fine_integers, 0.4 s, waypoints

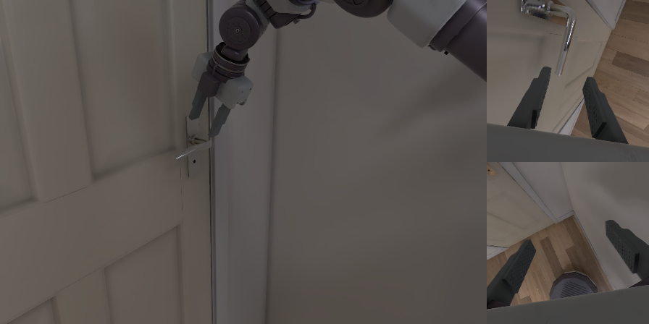R 484 44 1232, 55 34 -77, 51 -86 -1, 104. L 596 601 1090, 39 29 -87, -62 -62 -48, 46. Camera -197 662 1310, 92 -17 -35, -17 -98 1
48386,4438,123183,-26871,-7404,-9735,10399,59579,60058,108995,-24673,10559,-3516,4599

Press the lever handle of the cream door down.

48393,4431,123181,-26861,-7398,-9749,10400,60356,61136,107149,-24678,10563,-3500,4599
